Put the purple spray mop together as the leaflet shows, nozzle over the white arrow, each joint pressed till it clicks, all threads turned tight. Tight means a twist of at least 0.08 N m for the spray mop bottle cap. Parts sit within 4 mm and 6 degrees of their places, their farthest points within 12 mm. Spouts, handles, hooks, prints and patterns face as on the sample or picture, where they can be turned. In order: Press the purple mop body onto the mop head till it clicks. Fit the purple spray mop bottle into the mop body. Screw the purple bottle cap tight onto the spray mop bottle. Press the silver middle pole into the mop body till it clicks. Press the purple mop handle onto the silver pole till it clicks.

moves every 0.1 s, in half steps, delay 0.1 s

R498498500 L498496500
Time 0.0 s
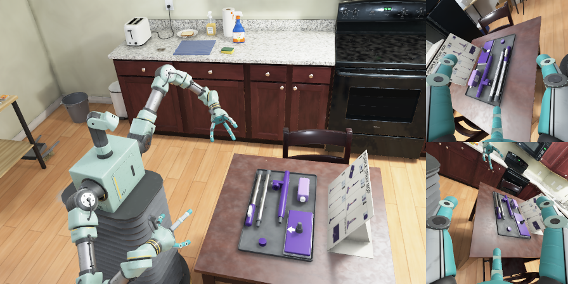C536 R444771489547526584587503451142t500418647i571541647m429541647e364802433 L494777639532547418406509468142t500582647i571459647m429459647e421704677

R498494500 L496492499
R498484500e502486500 L496482499e504486499
R496468499e502470500 L496468499e504472501
R496450499e502454500 L498450500e504456499
R496438499e504444499 L498438500e501446496
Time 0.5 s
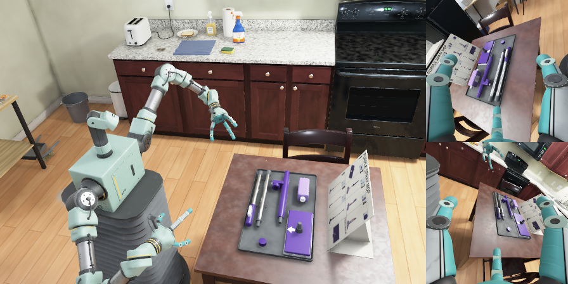C536 R444768489547526584587503451142t500418647i571541647m429541647e364798433 L494773639532547418406508468142t500582647i571459647m429459647e421700677

R496436499e506442499 L498434500e501444496
R498440500e504444499 L496438499e502446498
R498446500e502448500 L496444499e504448499
R498448500e502448500 L496448499e504450499
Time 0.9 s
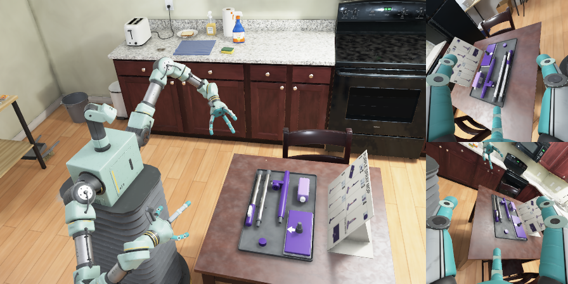C536 R444758489547526584587503451142t500418647i571541647m429541647e365788433 L494763639532547418406508468142t500582647i571459647m429459647e420690677

R496448499e502450500 L498448500e504450499
R496448499e502450500 L498448500e504452501
R496448499e502450502 L498448500e504452501
R498446500e502448502 L496446499e504450501
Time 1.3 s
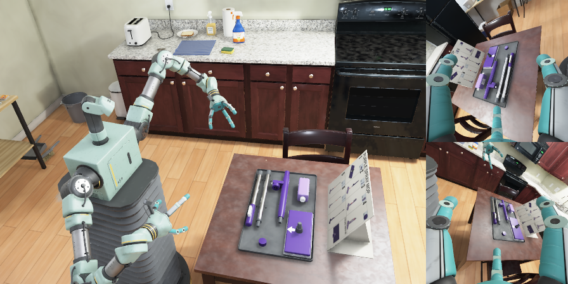C536 R444749489547526584587503451142t500418647i571541647m429541647e365779433 L494754639532548418406508468142t500582647i571459647m429459647e420682677

R498446500e502446502 L496444499e504448501
R498448500e500448502 L496446499e506448501
R496458499e495454503 L498456500e508454503
R496472499e495468503 L498472500e508472503
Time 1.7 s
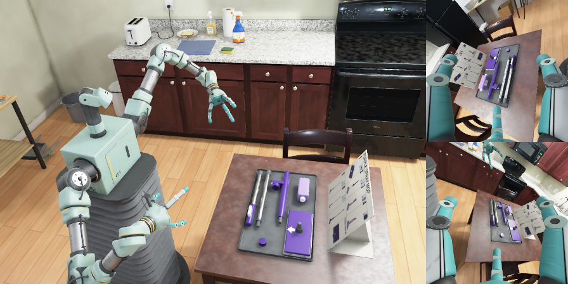C536 R444740489547526584587503451142t500418647i571541647m429541647e364770433 L494745639532547418406508468142t500582647i571459647m429459647e420672677

Le506488501
hold
hold
hold
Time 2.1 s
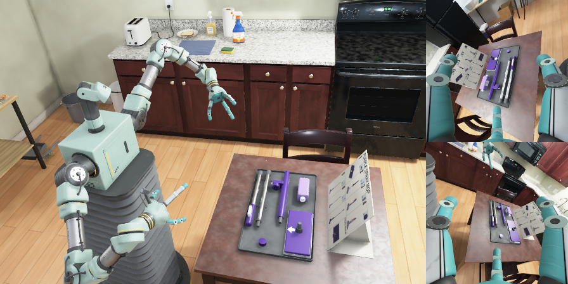C536 R444738489547526584587503451142t500418647i571541647m429541647e364769433 L494744640532548418406508468142t500582647i571459647m429459647e421671678

hold
hold
L496496499 B504502499
B513506496
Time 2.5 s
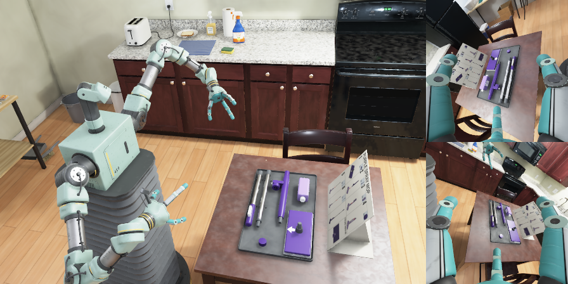C536 R444738489547526584587503451142t500418647i571541647m429541647e364769433 L494743639532547418406509468142t500582647i571459647m429459647e421671677

B525513491
B537519487
B546523485
B551525484
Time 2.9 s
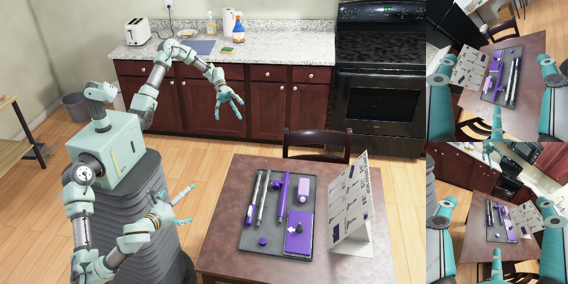C536 R456738487550526583585503448142t500418647i571541647m429541647e375769434 L510743636530547417405509471142t500582647i571459647m429459647e440671676

B551525483
B548523484
B540520487
B529515490
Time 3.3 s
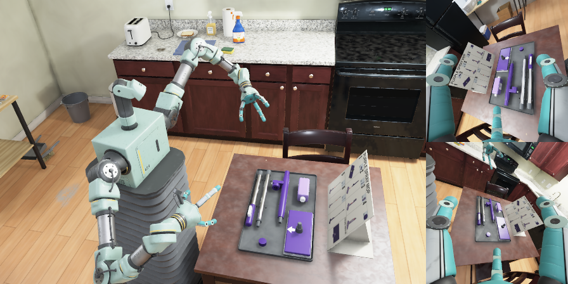C536 R476738485553526581583503444142t500418647i571541647m429541647e390769434 L538744631526548416404508475142t500582647i571459647m429459647e466671674

B516508494
hold
hold
hold
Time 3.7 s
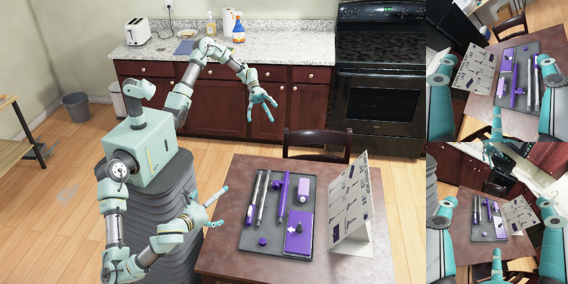C536 R478738484554526580582503444142t500418647i571541647m429541647e393769434 L541743629525547416403508476142t500582647i571459647m429459647e471670673

hold
hold
hold
hold
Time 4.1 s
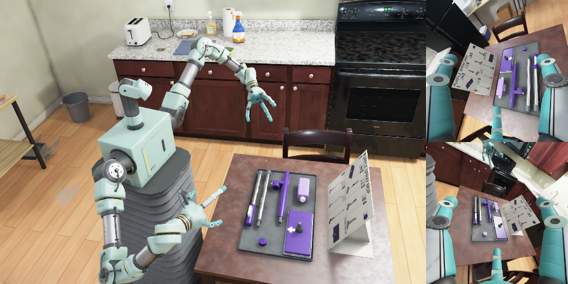C536 R479738484554526580582503443142t500418647i571541647m429541647e394769435 L542744629525548416403508476142t500582647i571459647m429459647e472671673

hold
hold
hold
hold
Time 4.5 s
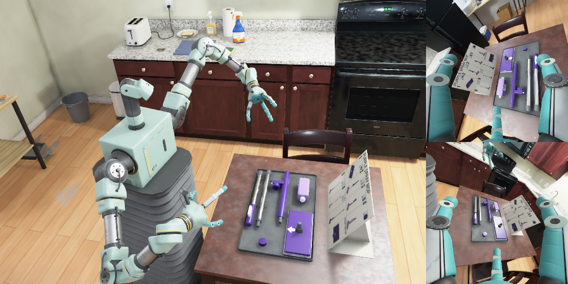C536 R478738484554526580582503443142t500418647i571541647m429541647e394769435 L541743629525547416403508476142t500582647i571459647m429459647e472671673

hold
R498504498496496504500t500504500i497498500m503498500 L498506496500504496500t500496500i496502500m504502500
R496510496490492505500t500512500i490494500m510494500 L497518494501510490500t500488500i489506500m511506500
R493520491479484510500i490494500m510494500 L495536490504518478500t500488500i490506500m510506500
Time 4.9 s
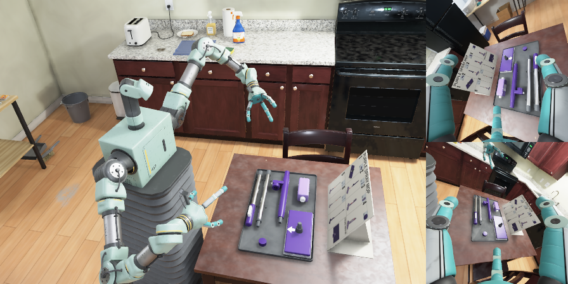C536 R479739483552529580583503445138t500423647i567538647m433538647e394767434 L541745629524547415403510478138t500577647i566462647m434462647e472672674

R493528489471478515500t500510499i491495499m509495499 L493554483505526468500t500490500i491506500m509506500
R491538487462472521500t500507499i491495499m509495499 L494574477506536456500t500494500i491506500m509506500
R491544487456470522500t500506500i490495500m510495500 L495590471507544446500t500495500i490506500m510506500
R491546485454472522500t500505500i489494500m511494500 L497600468508548438500t500495500i490505500m510505500
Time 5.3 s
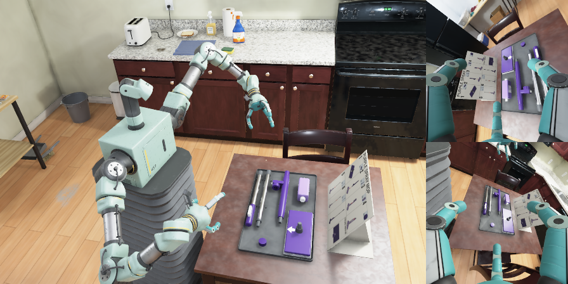C536 R477746482536549579590502457111t500435646i554531646m446531646e398757430 L540756625518545413406533497111t500566647i554469647m446469647e475685680

R491544485456474520500t500506500i495497500m505497500 L495602465506550434500t500494500i490505500m510505500
R491542487458476520500t500507500i496497500m504497500 L495596465506548432500t500493500i490505500m510505500
R491542489458476518500t500508500i497498500m503498500e535434491 L495588467508546432500t500492500i490506500m510506500
R493536491465480515500t500501501i493496500m507496500e519416486 L496568474509538443500t500491500i490506500m510506500
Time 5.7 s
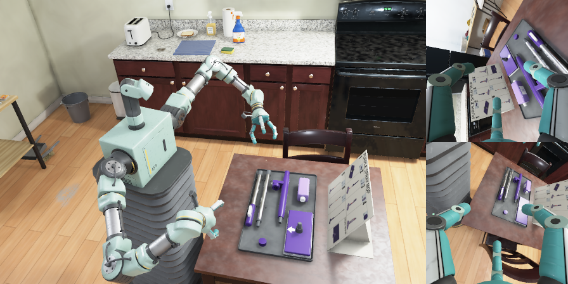C536 R476754479518571568596504471095t500443646i548527647m452527647e404746428 L540773619510543410428566524088t500558647i543475647m457475647e479706686

R493530493469486511500t500518499i472484495m528484495e504396482 L498550478508532453500t500491500i496503500m504503500
R493526491475490508500t500502500i499500500m501500500e493388483 L497538484508526461500t500491500i496503500m504503500
R491528493475492508500t500501499i506504500m494504500e501390490 L496536482508526461500t500491500
R491538493471490509500t500494500e516402501 L496542480510530453500t500498499i494503499m506503499
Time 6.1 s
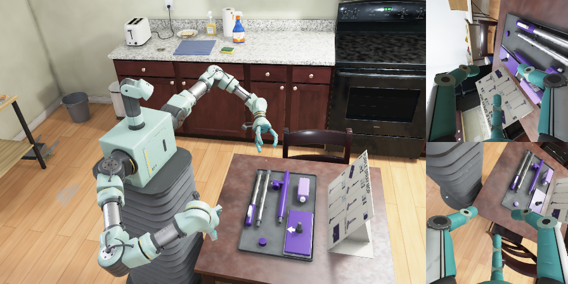C536 R475760478508583556597505478078t500449647i539523646m461523646e404728425 L540782616505545411454580538072t500547647i537479647m463479647e480719688

R493550491467490513500i507504500m493504500e531430509 L498546476513534445500t500483496i477513492m523513492
R495564491463494515500 L502546474517538439500t500498500i498501500m502501500
R497572494467504513500 L502542472520540438500t500498501i505497501m495497501
R500574500479520508500 L505536470522544436500
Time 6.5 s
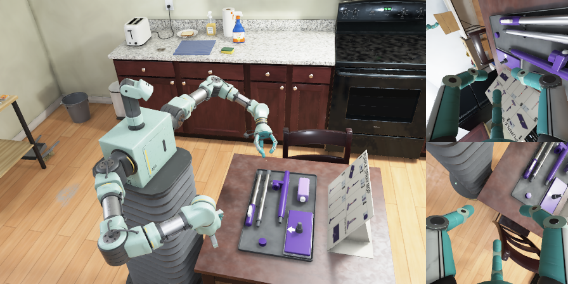C536 R474770476499592538598509480089t500447646i545527646m455527646e409719426 L541791612502551414492586551055t500540646i529483646m471483646e479735688

R505570507500540504500 L503534468526546436500
R511560515526564500500 L505528468528546434500
R516546522547580496500 L505524468532546435500
R520532526563588496500 L507520470534548437500
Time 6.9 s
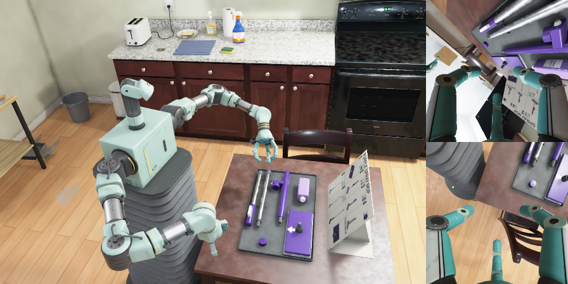C536 R477781478510589544587514452089t500447646i545527646m455527646e405729425 L542797607502563423538571559065t500541647i535480646m465480646e481743685

R521518530569586494500 L507516470535550441500
R521510532573582494500 L508514473537550443500
R523504534573580492500 L510514473539552445500
R521502534573576494500 L512514473543552448500
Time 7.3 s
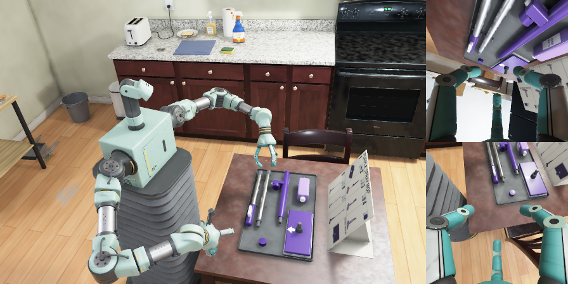C536 R482784484540566564556538426090t500447646i546527646m455527646e391743425 L544801602505577437575539554065t500541647i535480646m465480646e485746681

R521502534573572494500 L513514471545554450500
R521502534573568494500 L513516471548554452500
R521502532567562494500 L512518473546550460500
R518500528555550495500 L510514479537538469500
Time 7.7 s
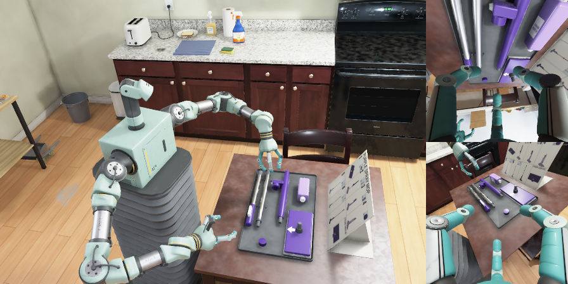C536 R487784490568537563527567431090t500447646i546527646m455527646e381754427 L547804597511590457595503532065t500541647i535480646m465480646e492749674

R514500523543536496500e490544517 L507512487528528480500
R510500523535528495500e490560527 L505510490521522486500
R508500523532526497500e482588543 L505510492519520488500
R508498523530526497500e477608558 L503510490519518488500
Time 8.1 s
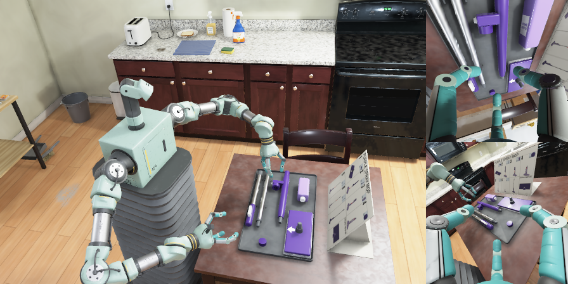C536 R489784494581522555517581444090t500447646i546527646m454527646e379763431 L549807596515594469598489516065t500541647i535480646m465480646e496751670

R518504528528524497500e485626577 L505520486528526484500
R532514541522520498500 L508536479540540479500
R547532560516514497500 L515554471548548480500
R558552573 L519572470546544482500
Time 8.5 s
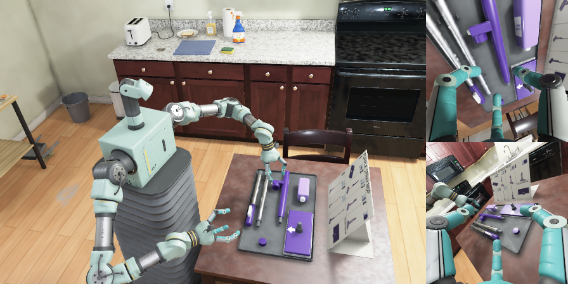C536 R494786500587513548512588455090t500447646i546527646m454527646e378784445 L550812593520597484597478492065t500541647i535480646m465480646e501753662

R559566576504504500500 L519580472533530489500
R554570569 L514580477519516494500
R539562556 L510566483
R525548538 L505548488
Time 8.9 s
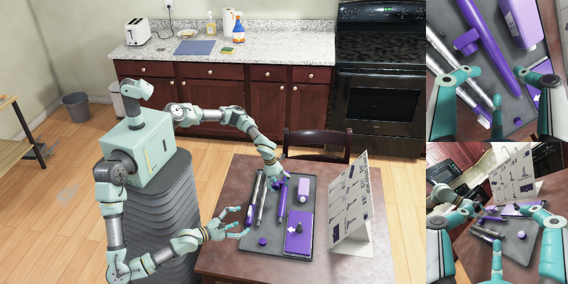C536 R504798512588512547511589456090t500447646i546527646m454527646e387797459 L554826589524597496594476476065t500541647i535480646m465480646e505759652

R512530523 L503528492
hold
hold
R498498500
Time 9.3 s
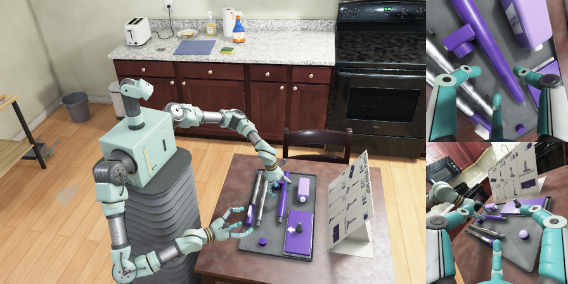C536 R506802515588512546511589456090t500447646i546527646m454527646e389799462 L554830588524597496594476476065t500541647i535480646m465480646e505761650

hold
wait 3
R496494498 L496494500
hold
hold
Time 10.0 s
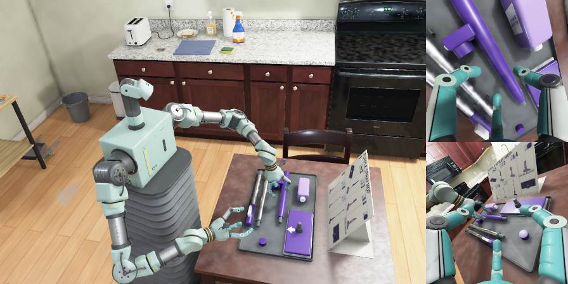C536 R506802515588512546511589456090t500447646i546527646m454527646e389799462 L554830588524597496594476476065t500541647i535480646m465480646e505761651

hold
L502504500
L506514499
L510532499
L512546497
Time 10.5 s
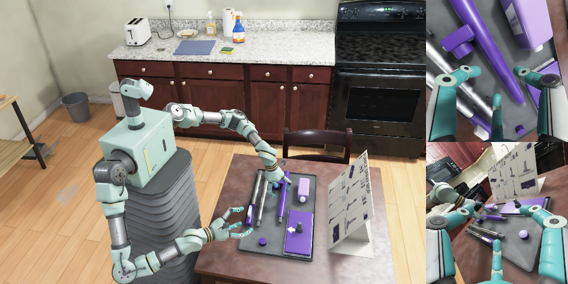C536 R506801515588512546511589456090t500447646i546527646m454527646e389799462 L555832588524597496594476476065t500541647i535480646m465480646e505762650

L514554497
L512552497
L508538499
L504526498
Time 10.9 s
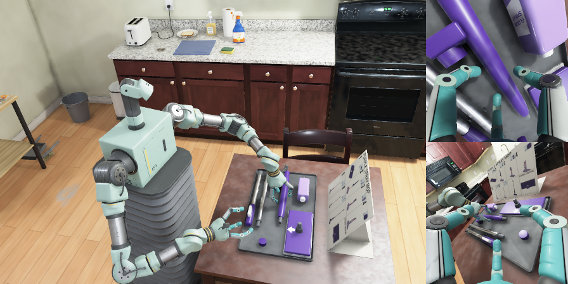C536 R506801515588512546511589456090t500447646i546527646m454527646e389799462 L558841588524597496594476476065t500541647i535480646m465480646e504767646

hold
L498504498
hold
hold
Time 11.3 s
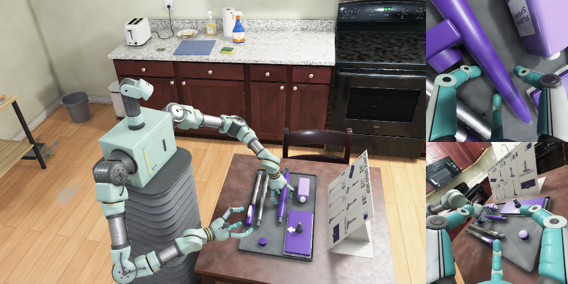C536 R506801515588512546511589456090t500447646i546527646m454527646e389799462 L558843587524597496594476476065t500541647i535480646m465480646e504768645

hold
L498496500t500495500i497502500m503502500
Lt500487500i490506500m510506500
Lt500487500i490506500m510506500
Lt500487500i490506500m510506500
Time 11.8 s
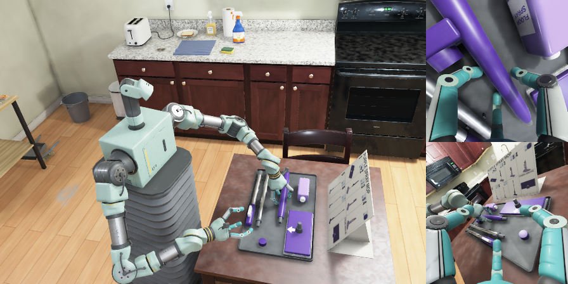C536 R506801515588512546511589456090t500447646i546527646m454527646e389799462 L558843587524597496594476476048t500531647i528484647m472484647e504768645

Lt500500499i493504500m510506500
Lt500490496i490506496m510507496
Lt500471486i470518482m530519482
Lt500457474i457526462m542525462
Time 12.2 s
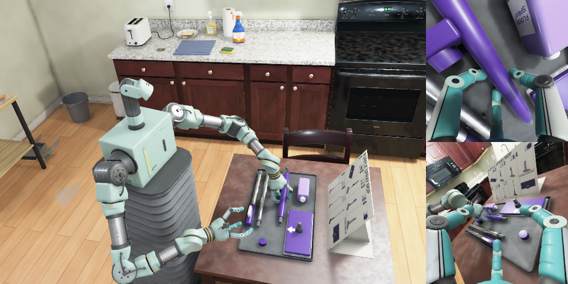C536 R506801515588512546511589456090t500447646i546527646m454527646e389799462 L558844588524597496594476476035t500530647i519486645m481486645e504768645

Lt500454469i459527459m541527458
L498490500498500500500t500452466i472527469m528527469
L498482498t500452466i475528472m524528473
L499464494494500499500t500454469i475529472m524529473
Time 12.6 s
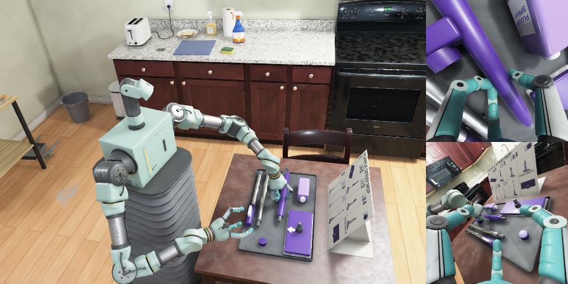C536 R506801515588512546511589456090t500447646i546527646m454527646e389799462 L558843588524597495594476476023t500529646i506486639m494486639e504768646

L497448486488500501500t500454468
L498426474480498502500t500453468i476530471m523530472
L496408459472496503500
L497390442459496506500i477530471m522530472
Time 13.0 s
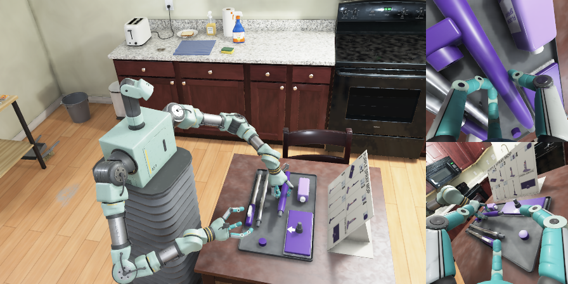C536 R506801515588512546511589456090t500447646i546527646m454527646e389799462 L558833583523596486595475479022t500529646i506487640m494487640e504764649

L496378429451496508500t500453467i478530472m522530473
L497372423445496509500
L497370421441494509500t500452467i479531473m520530475
L498372428437494508500
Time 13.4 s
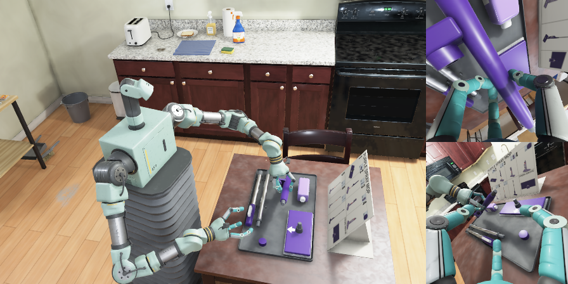C536 R506801515588512546511589456090t500447646i546527646m454527646e389799462 L558812570519589458596475490022t500530646i506488640m495488640e504762651

L500376434435494508500t500452466i480531473m519531475
L501384442435494508500t500451466i480531474m518530476
L505394446435494508500
L509412449435494508500i482530475m517530477
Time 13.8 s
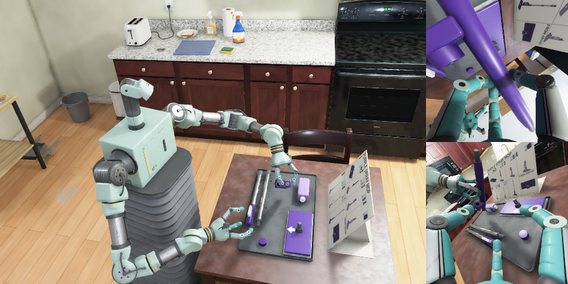C536 R506801515588512546511589456090t500447646i546527646m454527646e389799462 L559792559517567428598478503021t500531646i506489640m494489640e502764652

L512426451435494508500
L516444453435494510500i483531476m516530478
L520456458435494510500t500450465m515530479
L521470462437494508500
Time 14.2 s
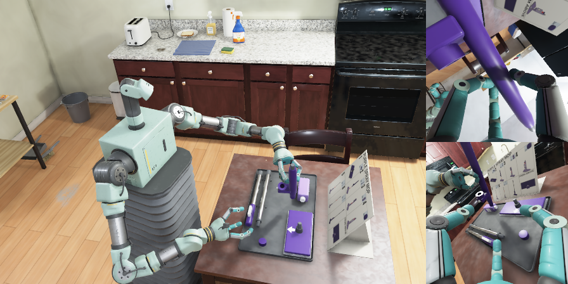C536 R506801515588512546511589456090t500447646i546527646m454527646e389799462 L562780550517537408598487513021t500532646i506490640m495490640e499774647

L519480466439494507500i484530476m514530479
L517488471447494507500
L512494477455496506500
L508496483467496505500i484530477m514529480
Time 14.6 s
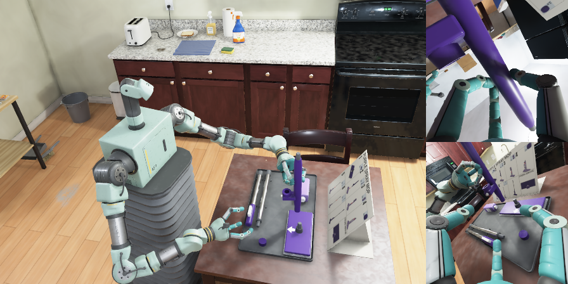C536 R506801515588512546511589456090t500447646i546527646m454527646e389799462 L565777545519506402598497518021t500533646i506491640m495491640e494786637

L503498488478498502500
L501498494488498501500
L498496498
hold
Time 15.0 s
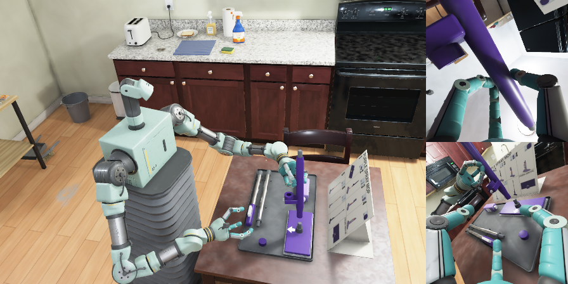C536 R506801515588512546511589456090t500447646i546527646m454527646e389799462 L566777543520496402598500520020t500533645i506491640m495491640e492789632

hold
hold
L499496490504504500500
L500496480506510501500t500448465i484529478m513529481
L501498464510516503500
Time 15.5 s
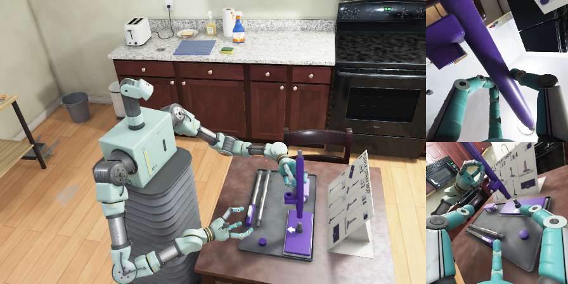C536 R506801515588512546511589456090t500447646i546527646m454527646e389799462 L566777542519497402598500519020t500533645i506491640m495491640e493788631

L502504454514522503500
L502508452514520503500
L501512462512518501500
L500518478
